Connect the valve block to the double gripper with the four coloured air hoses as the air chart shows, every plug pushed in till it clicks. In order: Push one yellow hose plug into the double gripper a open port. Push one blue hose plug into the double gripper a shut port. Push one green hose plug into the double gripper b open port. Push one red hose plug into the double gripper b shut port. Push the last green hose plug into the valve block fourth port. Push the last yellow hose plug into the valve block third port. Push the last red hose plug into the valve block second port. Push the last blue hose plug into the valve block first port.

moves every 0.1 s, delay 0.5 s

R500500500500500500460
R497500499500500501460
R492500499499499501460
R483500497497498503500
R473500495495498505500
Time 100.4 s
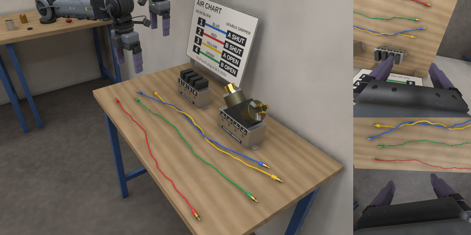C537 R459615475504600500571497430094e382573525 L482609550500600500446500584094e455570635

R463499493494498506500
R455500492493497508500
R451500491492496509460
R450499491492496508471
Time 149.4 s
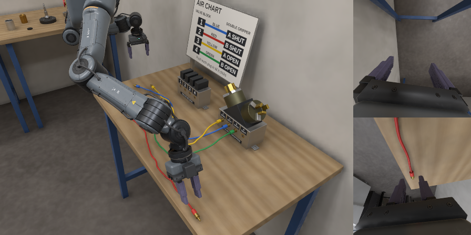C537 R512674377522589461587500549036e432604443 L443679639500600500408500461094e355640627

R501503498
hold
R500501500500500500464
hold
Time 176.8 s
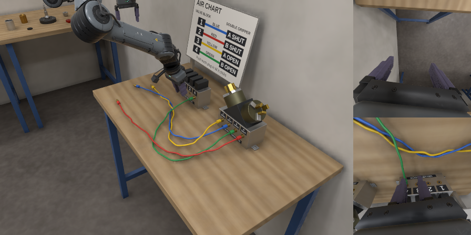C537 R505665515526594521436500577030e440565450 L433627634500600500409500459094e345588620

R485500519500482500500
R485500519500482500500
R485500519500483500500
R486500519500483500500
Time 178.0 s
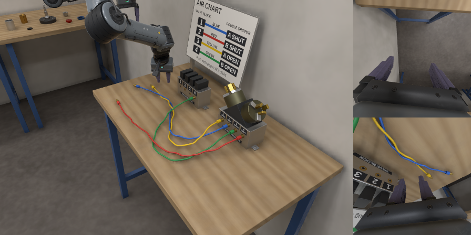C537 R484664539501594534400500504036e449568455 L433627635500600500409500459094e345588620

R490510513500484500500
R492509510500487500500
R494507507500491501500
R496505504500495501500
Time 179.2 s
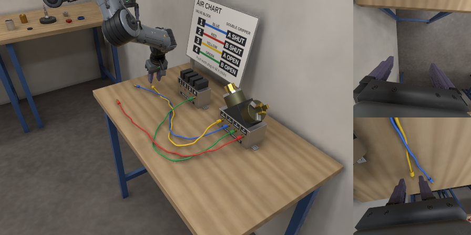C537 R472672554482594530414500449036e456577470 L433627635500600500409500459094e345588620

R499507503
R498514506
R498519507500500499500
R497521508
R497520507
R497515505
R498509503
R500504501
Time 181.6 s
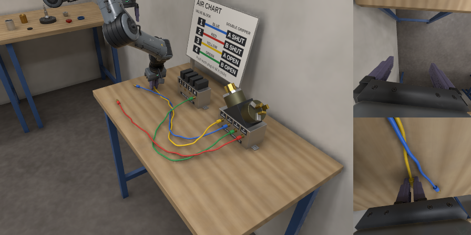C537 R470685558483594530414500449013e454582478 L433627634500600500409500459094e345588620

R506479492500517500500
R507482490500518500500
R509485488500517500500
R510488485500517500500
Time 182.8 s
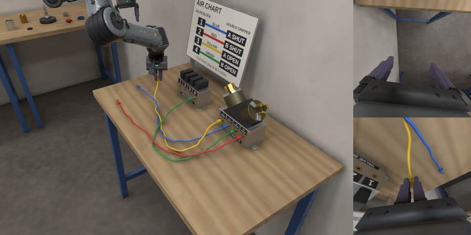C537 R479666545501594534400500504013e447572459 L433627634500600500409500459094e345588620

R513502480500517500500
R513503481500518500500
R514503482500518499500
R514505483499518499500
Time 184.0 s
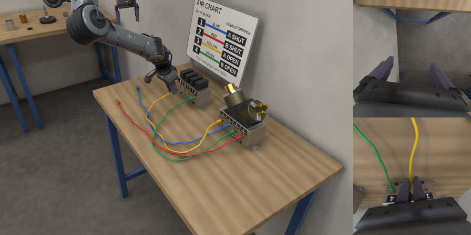C537 R497670521526594522436500577013e436568452 L433627634500600500409500459094e345588620

hold
hold
hold
hold
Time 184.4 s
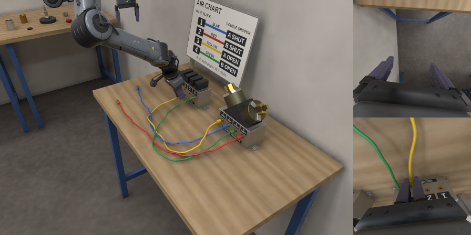C537 R506675519528594519447499585013e437573457 L433627635500600500409500459094e345588620

hold
hold
R501499501
R503499502
R505499503500501499500
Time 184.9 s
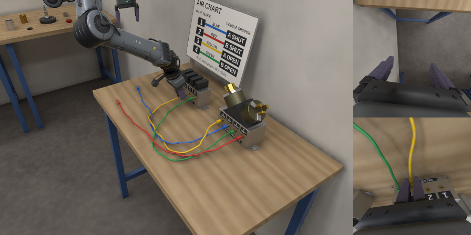C537 R506675519528594519446500584013e438573458 L433627635500600500409500459094e345588620

R505499504
R505499504
R505500503
R505500502
R505499503
R506499504
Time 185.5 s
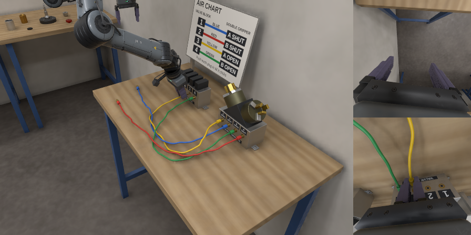C537 R508674520529594518447500585013e438574458 L433627634500600500409500459094e345588620

R509499505500500499500
R511498506501500498500
R512498507
R514497508
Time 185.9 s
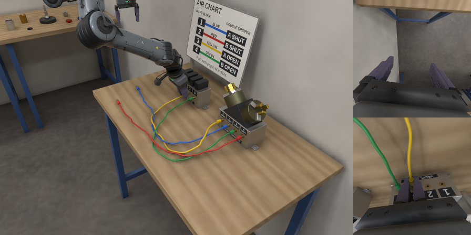C537 R510674522529594518447500585013e439575460 L433627634500600500409500459094e345588620

R516497509502500497500
R516497509
R513497507
hold
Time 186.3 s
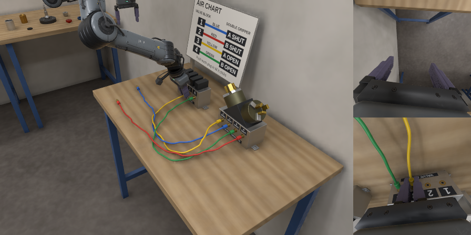C537 R511674522529594518447500585013e440576461 L433627634500600500409500459094e345588620

hold
R508498505501501498500
R504498502501501499500
R500499500501500499500
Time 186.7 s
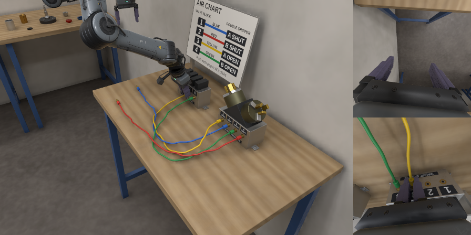C537 R512675523529594518446500584013e441576462 L433627634500600500409500459094e345588620

R498499498
R497499498
R497499498500500500500
hold
hold
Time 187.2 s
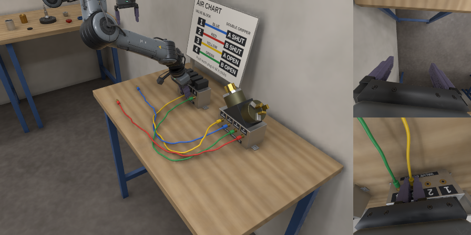C537 R512675523529594517447500585013e441576462 L433627634500600500409500459094e345588620

R497499498500500500517
hold
hold
hold
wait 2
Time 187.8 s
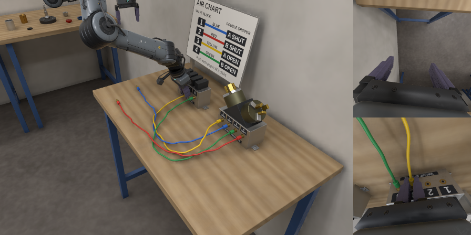C537 R512675523530594518447500585013e440576462 L434626635500600500409500459094e345588620

hold
hold
R497496498
R492491496
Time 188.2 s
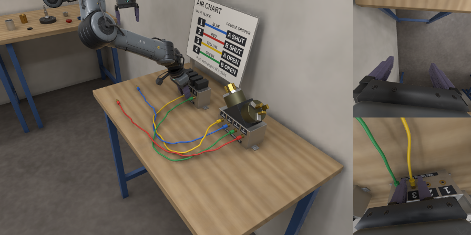C537 R511674522529594518447500585030e440576461 L433627634500600500409500459094e345588620

R482485492500498500500
R473482491500495500500
R469484492500490501500
R470488495500484501506
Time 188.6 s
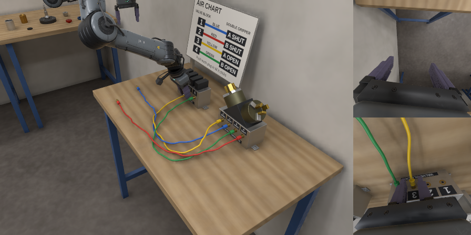C537 R511674523529594518447500585030e440576461 L433627635500600500409500459094e345588620

R470491497500482500500
R468495498500481500500
R467498500500481500500e503481486
R468499501500482500500
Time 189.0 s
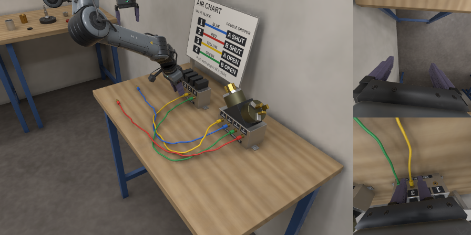C537 R502667519528594520442500582030e436570454 L433627634500600500409500459094e345588620

R468499501500482500500
R467500500500481500500
R467500501501481500500
R467500501501481501500
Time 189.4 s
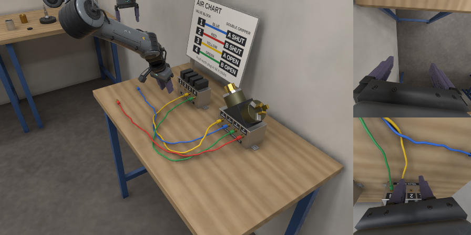C537 R488664518521594526422500562036e435560445 L433627634500600500409500459094e345588620

R467500500500482501500
R468500500500482500500
R467501500500482500500
R467502501500481500500
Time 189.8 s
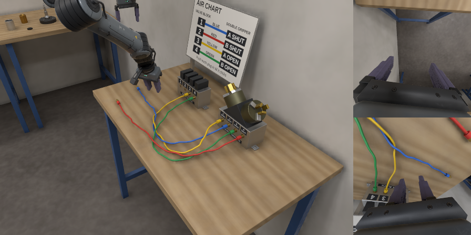C537 R474664518513594531407501538036e436554441 L433627635500600500409500459094e345588620

R467503501500481500500
R468506501500482500500
R469509501500482500500
R471511502500482501500
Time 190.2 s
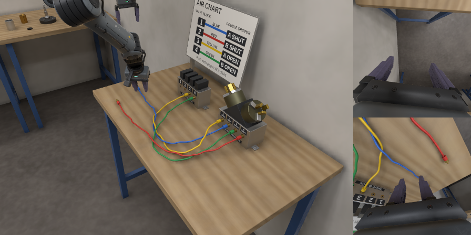C537 R459664518503594534400500510036e436550438 L433627634500600500409500459094e345588620

R475512502500483501500
R480513502500486500500
R486510502500490500500
R492506501500494500500
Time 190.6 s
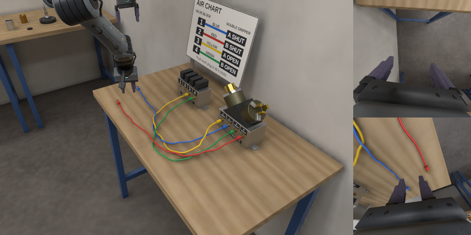C537 R444666518494594534402500481036e436549438 L433627634500600500409500459094e345588620

R497503500
hold
hold
hold
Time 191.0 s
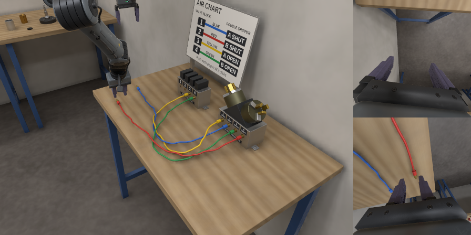C537 R434671519486594531409500458036e434554441 L433627635500600500409500459094e345588620

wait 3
R500503501
R499507503
R498514506
R497519507499499500500
R496522508
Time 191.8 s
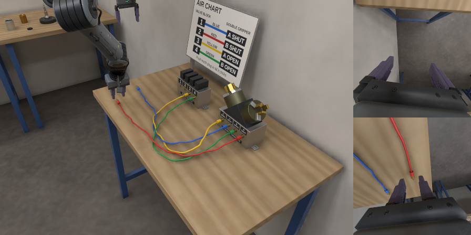C537 R432672519485594531410500455036e433555441 L433627635500600500409500459094e345588620

R497521507
R497515505
R499509503
R500504501
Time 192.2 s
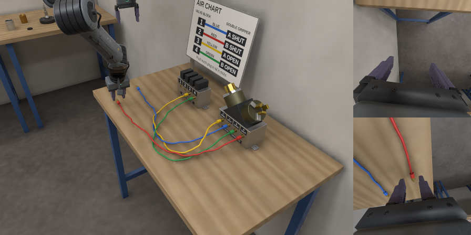C537 R432677520484594531411500455036e432558443 L433627634500600500409500459094e345588620

hold
R500501500500500500464
hold
hold
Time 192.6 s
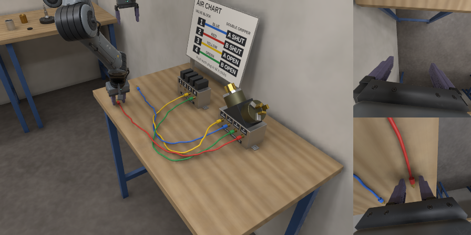C537 R430685523484594530411500455036e429565449 L433627635500600500409500459094e345588620

hold
hold
hold
hold
hold
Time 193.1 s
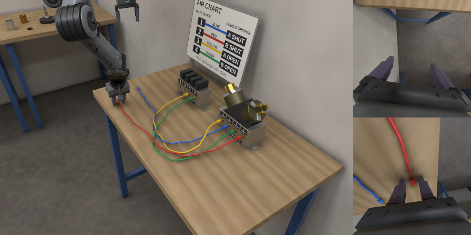C537 R431685523485594530411500455036e429566449 L433627634500600500409500459094e345588620

hold
hold
R501495501
R504488501500501500500
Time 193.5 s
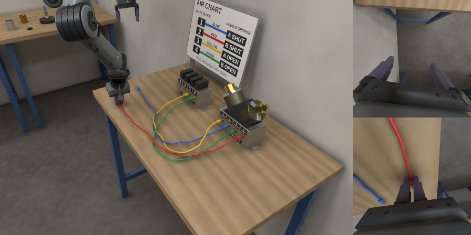C537 R431685523485594530411500455013e429566449 L433627635500600500409500459094e345588620

R508479501500505500500
R511473502500509500500
R514472502500514500500
R518475503500517500500
R523480504500518500500
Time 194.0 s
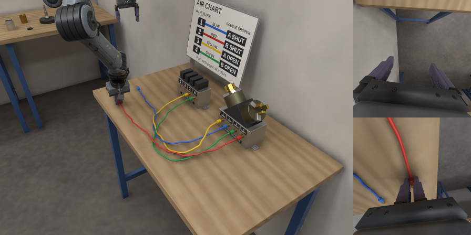C537 R431684524485594530411500455013e429565449 L433627635500600500409500459094e345588620

R527484505501519500500
R529489505501519500500
R531494505500519500500
R532498506500518500500
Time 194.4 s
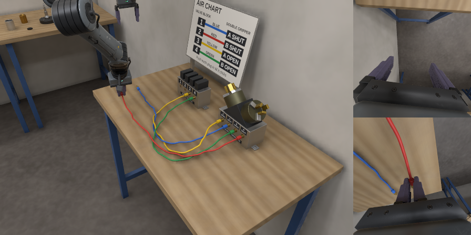C537 R436672524490594532404500471013e431559444 L433627634500600500409500459094e345588620

R532500505500518500500
R532500505500519500500
R531500505500519500500
R531500505499519499500
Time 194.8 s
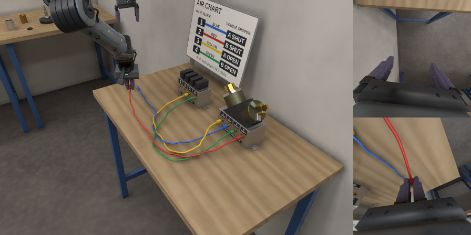C537 R449666527499594534400500499013e431556442 L433627634500600500409500459094e345588620

R531500504499519499500
R532501503500518500500
R532501502500518500500
R531503501500519500500
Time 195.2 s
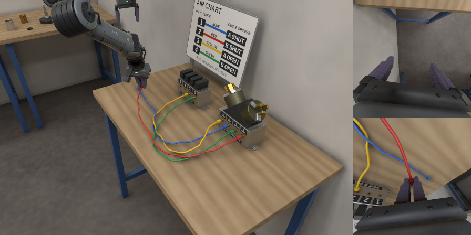C537 R463666529509594533404499528013e430560444 L433627634500600500409500459094e345588620

R530506499500519500500
R530509496500518500500
R528511492500518500500
R526514490500516499500
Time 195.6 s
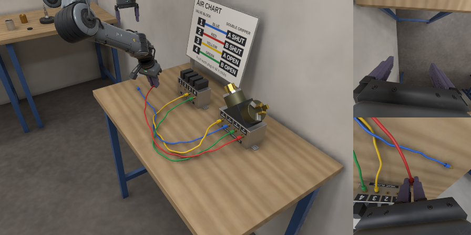C537 R477666531518594529416500554013e429566449 L433627635500600500409500459094e345588620

R525516490500511499500
R520511495499506500500
R514504501
R507501503500500500500
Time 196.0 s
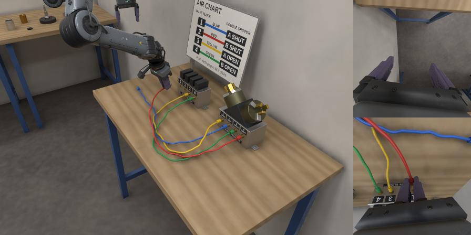C537 R490669530525594523435499576013e429572456 L433627635500600500409500459094e345588620

hold
hold
hold
hold
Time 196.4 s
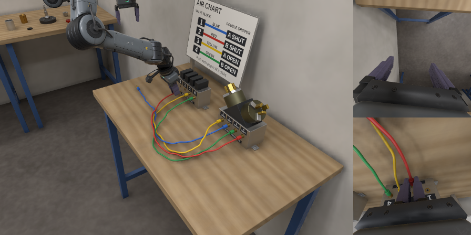C537 R500674527529594518447500585013e430577462 L433627635500600500409500459094e345588620

hold
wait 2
R502499501
R504499503
R505499504
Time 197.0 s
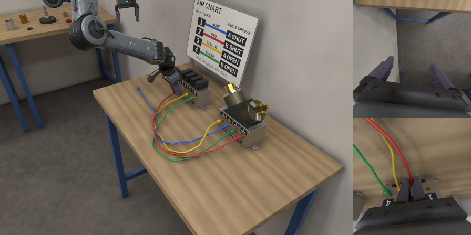C537 R501675528529594518447500585013e431578463 L433627635500600500409500459094e345588620

R505499504500500499500
R505500503
R505500503
R505500503
R506500504
R508499505501500499500
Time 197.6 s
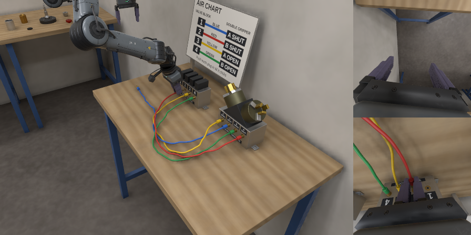C537 R503674529529594518447500585013e432579464 L433627635500600500409500459094e345588620

R510498506
R511498507502500498500
R513498508
R515497510502501497500
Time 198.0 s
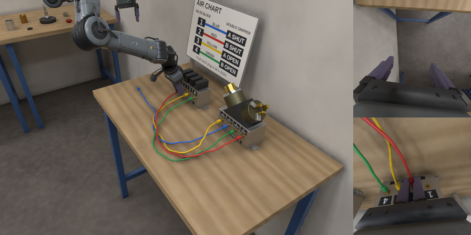C537 R505674530529594518447500584013e433580465 L433627634500600500409500459094e345588620

R516497510
hold
hold
R512497507502500497500
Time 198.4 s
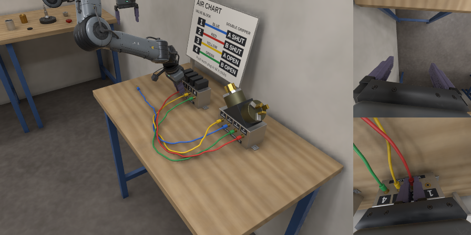C537 R506675531529594518446500584013e434580466 L433627634500600500409500459094e345588620

R508498505502500498500
R503498502501500499500
R500499500
R497499498
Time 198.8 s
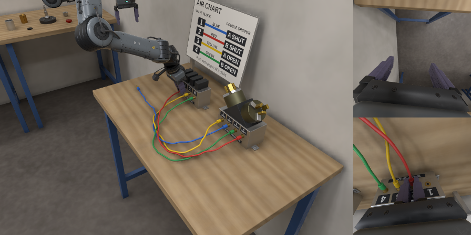C537 R507675532529594518447500585013e435581467 L433627634500600500409500459094e345588620

R496499498500500500500
hold
hold
R496499498500500500517
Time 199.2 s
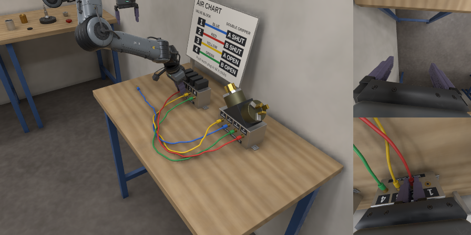C537 R507675532529594518447500585013e435581467 L433627634500600500409500459094e345588620

hold
R496499498
hold
hold
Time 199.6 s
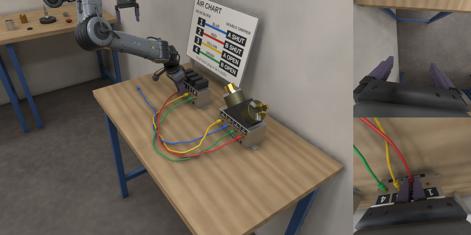C537 R507675532529594518447500585013e434580466 L434626635500600500409500459094e345588620

hold
hold
hold
R497496498
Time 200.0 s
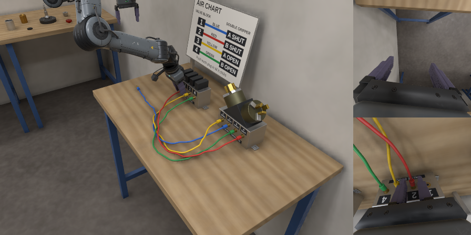C537 R506674531529594518447500585030e434580466 L433627634500600500409500459094e345588620

R492492497
R483486495500498500500
R477481495500496500500
R475484498500490500500
R476489503500485500506
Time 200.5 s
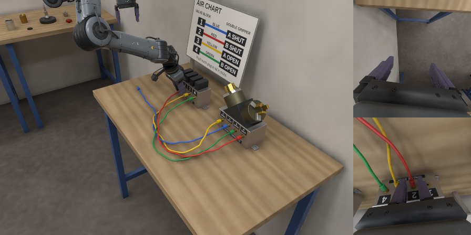C537 R506674531529594518447500585030e434580466 L433627635500600500409500459094e345588620

R477492506500483501500
R478494508500482501500
R479497509500482500500
R478498510500482500500
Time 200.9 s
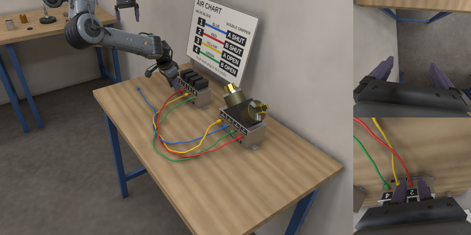C537 R497667529529594520443500582030e430576460 L433627634500600500409500459094e345588620

R478499511501482500500
R480500511500482500500
R480500512500482500500
R479500513500482501500
